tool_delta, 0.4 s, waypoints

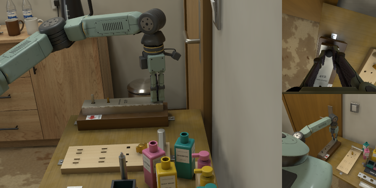R 13 519 1136, 0 100 0, 18 0 -98, 20. Base. Camera 610, -3 41 91, 100 8 0

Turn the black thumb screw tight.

R500501500500500596490 B500500500
